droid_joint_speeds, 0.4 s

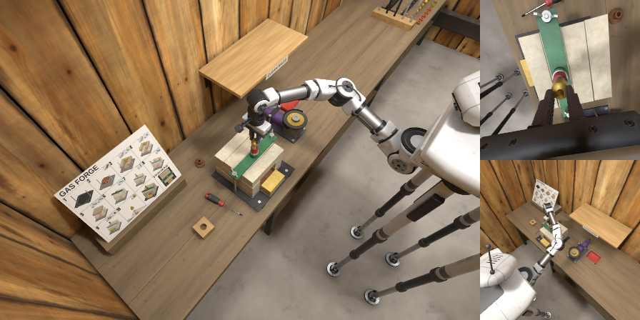R joints 8 111 -87 70 -71 99 -26, 760 298 295, 0 1 -100, 100 0 0, 21. Torso joints 651. Base. Camera 346 868 1252, 35 -40 -85, -77 -64 -1

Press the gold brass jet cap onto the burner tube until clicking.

[-0.04, 0.05, 0.02, -0.10, 0.04, 0.09, -0.04, 0.81, 0.000, 0.000, 0.000, 0.000]
